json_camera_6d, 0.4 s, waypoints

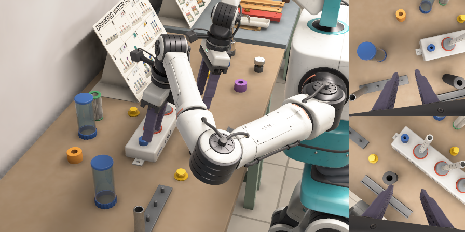R 82 -53 1488, -20 83 52, -20 -56 81, 67. L -58 38 1306, -20 73 65, 39 -55 74, 41. Base. Camera 1807, 0 -83 -56
{"right": {"position": [0.082, -0.053, 1.488], "rotation": [-0.958, -0.058, -0.282, -0.204, -0.555, 0.806], "gripper": 0.067}, "left": {"position": [-0.058, 0.038, 1.306], "rotation": [-0.900, -0.400, 0.175, 0.388, -0.548, 0.741], "gripper": 0.041}, "base": [0.000, 0.000, 0.000]}

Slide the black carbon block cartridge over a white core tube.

{"right": {"position": [0.065, 0.004, 1.455], "rotation": [-0.956, -0.062, -0.285, -0.205, -0.552, 0.808], "gripper": 0.067}, "left": {"position": [-0.071, 0.100, 1.229], "rotation": [-0.954, -0.293, 0.059, 0.221, -0.561, 0.798], "gripper": 0.045}, "base": [0.000, 0.000, 0.000]}
